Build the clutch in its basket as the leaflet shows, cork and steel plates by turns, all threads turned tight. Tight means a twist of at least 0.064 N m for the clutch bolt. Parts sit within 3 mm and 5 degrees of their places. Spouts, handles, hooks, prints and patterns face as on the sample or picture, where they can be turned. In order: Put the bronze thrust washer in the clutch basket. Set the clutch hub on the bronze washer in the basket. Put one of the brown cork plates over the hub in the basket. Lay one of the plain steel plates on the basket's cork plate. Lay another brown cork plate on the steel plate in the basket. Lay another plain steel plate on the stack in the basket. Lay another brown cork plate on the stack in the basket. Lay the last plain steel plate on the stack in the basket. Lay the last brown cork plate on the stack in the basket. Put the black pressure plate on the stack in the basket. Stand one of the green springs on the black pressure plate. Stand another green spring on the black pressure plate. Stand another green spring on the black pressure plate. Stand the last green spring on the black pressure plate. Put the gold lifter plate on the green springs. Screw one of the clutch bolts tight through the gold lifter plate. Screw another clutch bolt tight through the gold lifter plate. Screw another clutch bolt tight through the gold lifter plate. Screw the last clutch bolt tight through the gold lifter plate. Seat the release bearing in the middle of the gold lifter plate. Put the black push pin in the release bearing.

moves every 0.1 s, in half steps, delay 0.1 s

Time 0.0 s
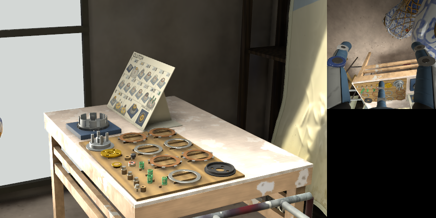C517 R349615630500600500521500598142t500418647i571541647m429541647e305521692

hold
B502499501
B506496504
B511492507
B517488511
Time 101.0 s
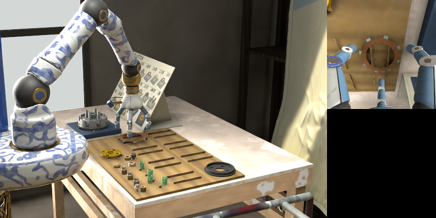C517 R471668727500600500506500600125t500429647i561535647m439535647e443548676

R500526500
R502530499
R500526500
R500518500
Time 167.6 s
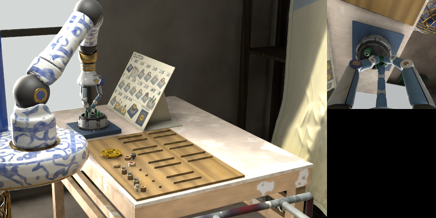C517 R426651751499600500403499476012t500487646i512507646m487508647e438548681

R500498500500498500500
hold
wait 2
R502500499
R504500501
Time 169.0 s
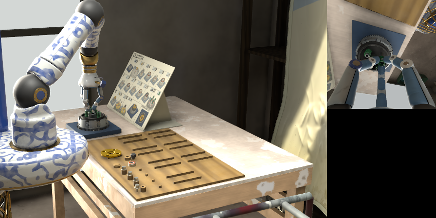C517 R426653752498600500403498476012t500487646i512507646m487508647e439550682

R500512500
R500510500
R500510500
R502510499
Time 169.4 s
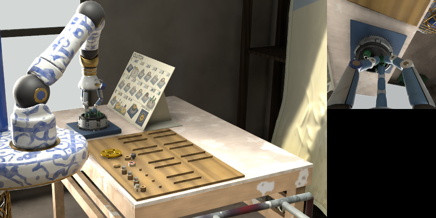C517 R426655752498600500403498476013t500487646i513507647m487508647e439551683

R501510498
R499510498
R500508500
R500504500
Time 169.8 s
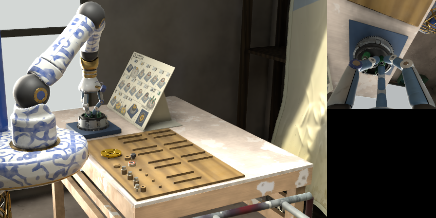C517 R426658752498600500403498476013t500487646i513507647m487508647e440552684

Rt500503499i497498499m504497498
Rt500499500i499500500m501500500
Ri501500500m499500500
Rt500498500i501501500m498501500
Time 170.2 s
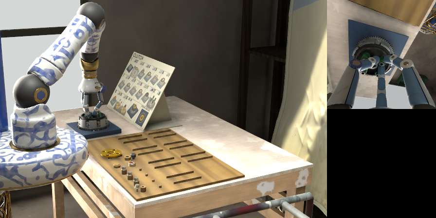C517 R427658752498600500403498476014t500486647i513507647m486508647e440552684

Rt500498500i502501500
Rt500498500i502502500m498501500
Rt500498500
Rm499500500
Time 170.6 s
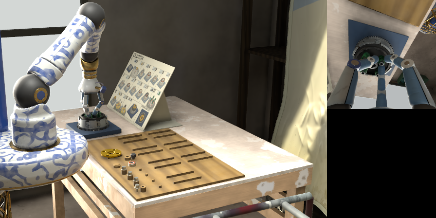C517 R426658752498600500403498476018t500484647i515508647m485509647e440552684

Rt500499500
Rt500499500
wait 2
R500488500
R499474498
R504468486
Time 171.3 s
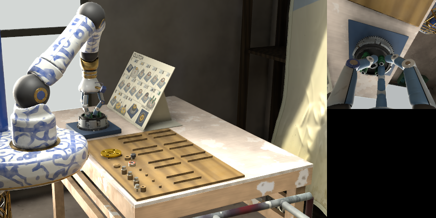C517 R426657752498600500403498476021t500482647i516509647m484509647e440551684

R510472472500502500500t500498500i502501500m499501500
R520482454t500492500i507504500m494504500
R527492438t500487500i511506500m489507500
R530500426t500484500i515508500m485509500
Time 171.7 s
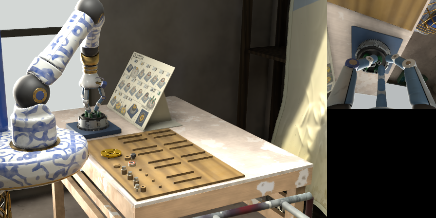C517 R429652746499600501403499476025t500479647i518510647m482510647e440546677

R533502421500502500500t500483500i516509500m484509500
R532504419t500482500i517510500m483509500
R532508419498502499500t500483500i516509500m484509500
R530510426i511506499
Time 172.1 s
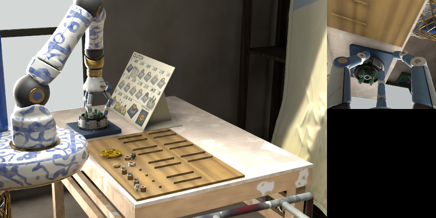C517 R435652730499600501403499477065t500458647i535520647m465520647e440539665

R528512433
R528514433498502501500
R529516429
R530518426
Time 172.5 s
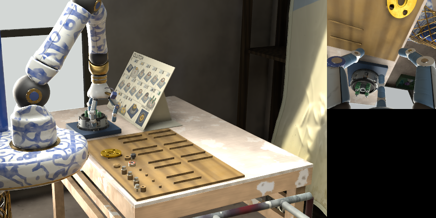C517 R441655715499600501402499478089t500447647i546526646m454526647e440535656

R531518424
R531518424499502498500
R530520424
R527518431
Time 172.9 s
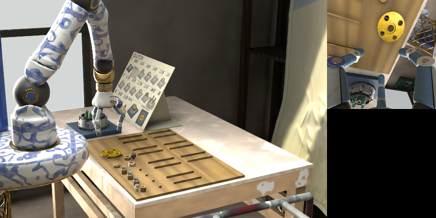C517 R448659699499600501402499479090t500447647i546526646m454526647e440533648

R525516438
R519518453498502501500
R513520467
R509524483
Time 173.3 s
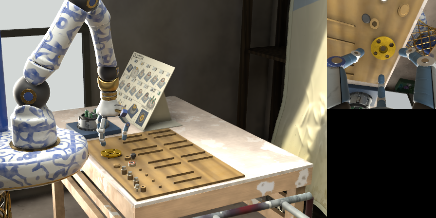C517 R453663686499600500402499480090t500447647i546526646m454526647e441532642

R505524490
R501516498
hold
hold
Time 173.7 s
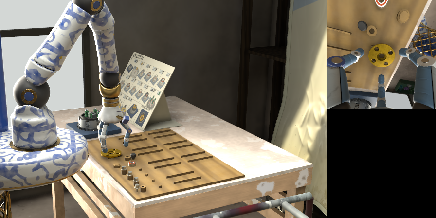C517 R454667683499600500402499480090t500447647i546526646m454526647e444534643

hold
hold
R499506498502500499500
R498514499502502499500
R498524501
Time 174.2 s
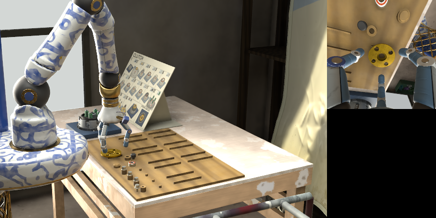C517 R454668683499600500402499480090t500447647i546526646m454526647e444535643

R498530501
R500528500
R500518500
R500510500
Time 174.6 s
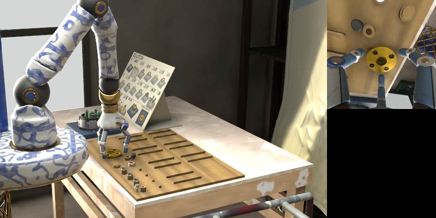C517 R454674683499600501402499481090t500447647i546526646m454526647e447537648

hold
hold
Rt500502499i497499500m502499499
Rt500505500i495498501m504498500
Ri495498500
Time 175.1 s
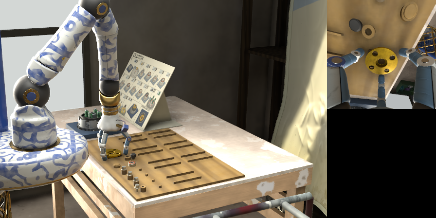C517 R454675683499600501402499481089t500448647i546526646m454526647e448538649

Rt500505500i496497500m504498500
Rt500505500i496497500m504498500
Rt500505500i496497500m504498500
Rt500505500i496498500m504497500
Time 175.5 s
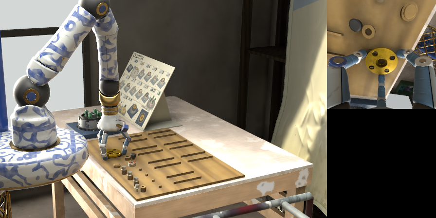C517 R454675683499600501402499481078t500454647i540523647m459524647e448538649

Rt500500499i496498500m504497500
Ri500501500m504497500
Rt500502500i499499500m501499500
Rt500506500i494497499m505498499
Rt500509499i490494498m508496498
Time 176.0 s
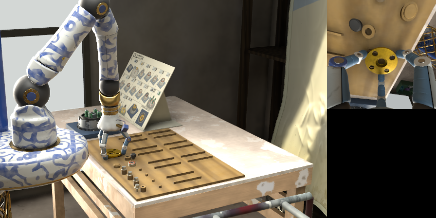C517 R454675683499600501402499481072t500456647i539522647m462522647e448538649

Rm509495498
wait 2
R499486498
R499472502
R492460515
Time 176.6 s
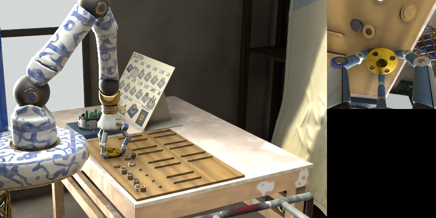C517 R454673683499600501402500481071t500457646i538522646m463521646e447538648

R488452535
R479456563500498500500
R471464586
R466468596500498500500
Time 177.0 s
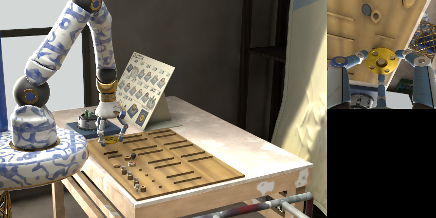C517 R450664693500600501402500480071t500457646i538522646m463521646e442534646

R465468598500496500500
R467468598
R467468598501498502500
R467470598501498502500
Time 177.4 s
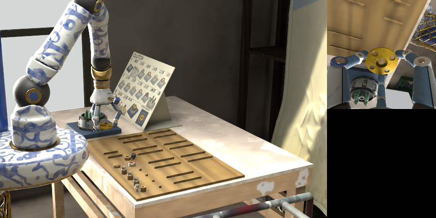C517 R443657714500600500402500479071t500457646i538522646m463521646e441536656

R465472600
R465478600502498499500
R465482600502496499500
R465490600
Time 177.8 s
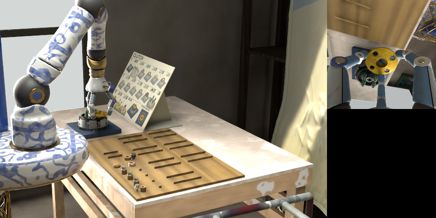C517 R436652735500600500403500477070t500457646i538522646m463521646e442541667

R465496598
R469500586502498499500
R476504568
R487514541
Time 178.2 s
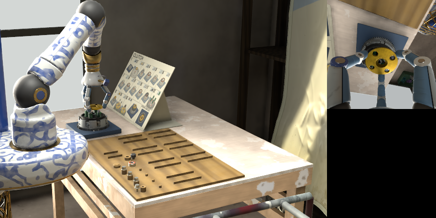C517 R429652755500600499403499475070t500457646i538522646m463521646e440550682

R495520518
R499514504
hold
hold
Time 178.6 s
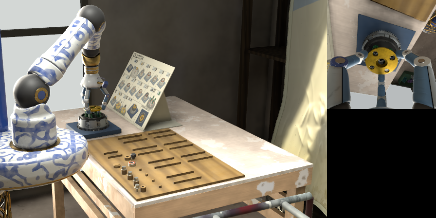C517 R428655759500600500403500475070t500457646i538522646m463521646e439554687

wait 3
Ri492493498
hold
hold
R500500500500498500500
R500500500500496500500i491495499
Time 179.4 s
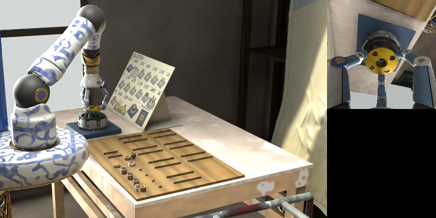C517 R428655759500600500403500475070t500457646i539521646m463521646e439554687

R498502501500496500500
R500506500
R500510500
R500510500
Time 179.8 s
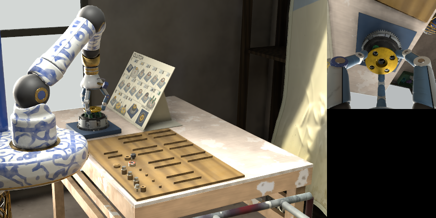C517 R428656759500600500404500473070t500457646i539521647m463521646e439555687

R500508500
hold
Rt500503499i495497499m504498499
Rt500499500i500500501m501500500
Ri501501500m499500500
Rt500499500i501501500m498501500
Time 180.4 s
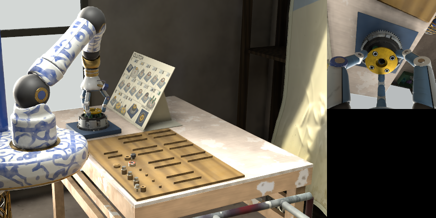C517 R428658759500600500404500473072t500456646i539522647m462522646e439556688

Rt500498500i502501500m498501500
Rt500497500i502501500m497502500
Rt500497500i502501500
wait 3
R500486500
